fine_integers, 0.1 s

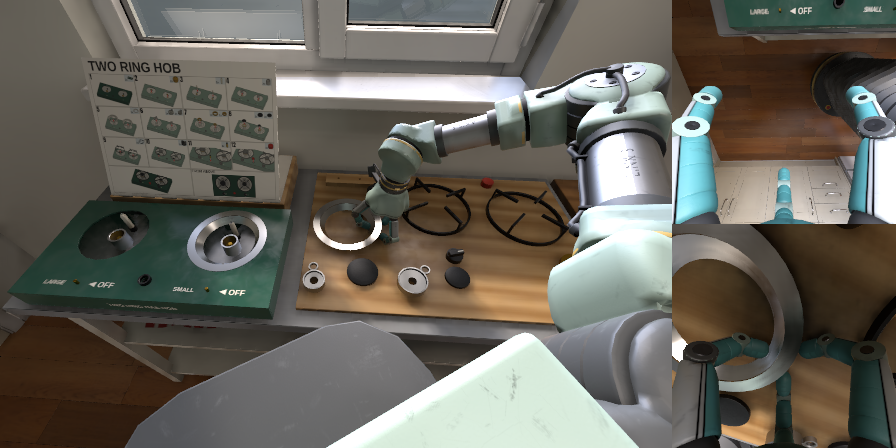R 467 -324 11, 6 8 -100, -58 -81 -10, 37, tips 0 -27 133, 23 13 132, -23 13 132. L 419 369 286, 0 0 -100, 0 -100 0, 142, tips 0 82 147, 71 -41 147, -71 -41 147. Base. Head -25 49. Camera 96 -33 559, 59 -28 -75, -43 -90 0
46656,-32430,1054,-29014,9356,-512,3721,0,-2677,13252,2272,1310,13220,-2340,1310,13200,41876,36940,28596,31412,7,-29,14210,0,8200,14657,7109,-4104,14653,-7108,-4104,14653,0,0,0,-4435,8489

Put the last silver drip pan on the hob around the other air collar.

46574,-32425,949,-29005,9362,-496,3629,0,-2431,13252,2187,1254,13320,-2180,1305,13297,41877,36943,28597,31403,8,-30,14210,0,8201,14657,7109,-4105,14653,-7109,-4105,14653,-7,-11,-1,-4430,8489
